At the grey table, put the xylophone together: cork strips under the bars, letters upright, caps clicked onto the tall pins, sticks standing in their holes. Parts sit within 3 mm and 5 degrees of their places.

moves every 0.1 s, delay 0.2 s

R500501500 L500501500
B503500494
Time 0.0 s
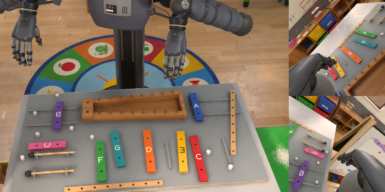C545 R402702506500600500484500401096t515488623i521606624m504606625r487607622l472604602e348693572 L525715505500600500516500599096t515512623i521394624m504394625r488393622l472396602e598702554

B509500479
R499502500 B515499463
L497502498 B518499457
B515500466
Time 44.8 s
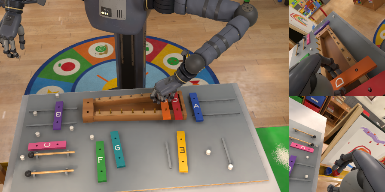C545 R387702508500600500473500404032t515523624i524570625m506571625r490540566l479539559e342693581 L522760505501600500600499509031t515476623i524430625m506430625r490457556l478458551e602694557

R507505486500497500500 L503481493
R511518475500495500500 L507477477500501500500t500502500m500499500r500501501l500501501
R514532467500494500500 L511478460500502500500t500498500i500499500m500498500r500501502l500501504
R516542461500493500500 L514481446500503500500r500502506l500501503
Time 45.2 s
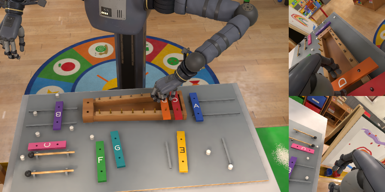C545 R388702506500600500475500403030t515525624i523570625m506570625r490540566l479539559e343693578 L523756504501600500600499509036t515481625i524430625m506430625r490457556l478458551e602694557

R517545458500492500500 L516484440501503500500t500497500r500501504l501502506
R518546458500492500500 L517485438500503500500r500503504l500500503
R518545459499492500500 L517485439500503500500i500499501r500502503l500500503e473493461
R518546460499492500500 L516486440500503500500r500501503l500500502e469493461
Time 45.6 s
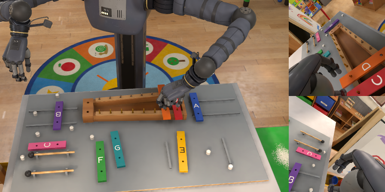C545 R394715492500600501483501401034t515522624i523571625m506571625r490540566l478539559e348701570 L528748486501600500600499506036t515480625i524429625m506428625r490459560l478460554e596692546

R517546459499492500500 L515488444499503500500r500500502l501501502e465494460
R517546459499492500500 L512495456i499500500l501500501
R517545459499492500500 L509502471r500499501l501500501
R516546463499493500500e528511479 L506504486500500499500r500499501
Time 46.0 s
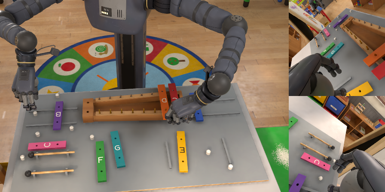C545 R403737473500600501497501400034t515522624i523571625m506572625r490540566l478539559e358709560 L536741458499600501600501500035t516478624i524428626m506428625r490461564l478461559e584690529

R514545469499494500500e527511482 Lr500499501
R509537479499496500500 L500501500r500500501
R505527489499498500500
R501514496499499500500
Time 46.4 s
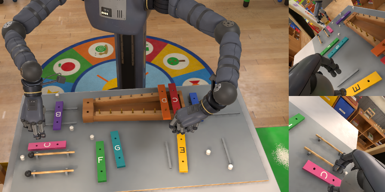C545 R409754459500600501507502400034t515522624i523571625m506572625r490540566l478539559e370715552 L538741450500600501600500500035t516478624i523428626m506428625r490460565l479461559e577691523

hold
hold
R500501500
hold
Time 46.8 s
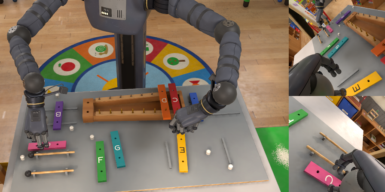C545 R411763454500600501510501401034t515522624i523571625m506572625r490540566l478539559e373718550 L538741450500600500600500500035t516478624i523428626m506428625r490460566l479461560e577691523

hold
hold
R500501500
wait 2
R500511500
R500520500500500499500
